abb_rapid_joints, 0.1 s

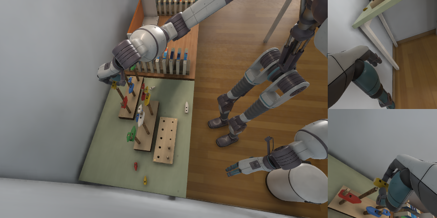R joints 59 22 -43 99 5 -105 58, 770 -146 983, -1 -15 -99, 89 -45 6, 7, tips 24 37 133, 27 74 135, 9 55 79. L joints -32 13 18 121 30 -41 -13, 249 382 652, 0 0 -100, -100 0 0, 119, tips 21 14 152, 30 -130 154, 6 -130 154. Torso joints 531. Base. Camera 621 402 1627, -6 -46 -89, -96 28 -8
T_ROB_R: MoveAbsJ [59.1,22.3,-43.1,98.7,5.0,-105.3,57.9], vmax, fine, tool0;
T_ROB_R: g_MoveTo 7.4;
T_ROB_R: Set_thumb [24.4,36.8,133.0];
T_ROB_R: Set_index [26.7,74.0,135.0];
T_ROB_R: Set_middle [8.9,55.3,78.7];
T_ROB_L: MoveAbsJ [-32.1,12.6,18.0,121.1,30.1,-41.1,-12.9], vmax, fine, tool0;
T_ROB_L: g_MoveTo 119.0;
T_ROB_L: Set_thumb [21.4,13.6,151.9];
T_ROB_L: Set_index [29.9,-129.6,153.6];
T_ROB_L: Set_middle [5.8,-130.2,154.5];
Set_torso [531.0];
Set_base [0.0,0.0,0.0];

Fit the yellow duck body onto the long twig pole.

T_ROB_R: MoveAbsJ [58.8,22.3,-43.1,98.5,4.9,-104.9,58.0], vmax, fine, tool0;
T_ROB_R: g_MoveTo 0.0;
T_ROB_R: Set_thumb [25.3,44.9,130.0];
T_ROB_R: Set_index [28.2,66.5,131.6];
T_ROB_R: Set_middle [8.9,54.9,79.4];
T_ROB_L: Set_thumb [21.4,13.5,151.9];
T_ROB_L: Set_index [30.0,-129.5,153.6];
T_ROB_L: Set_middle [5.8,-130.1,154.5];
Set_base [-0.1,-0.2,0.0];
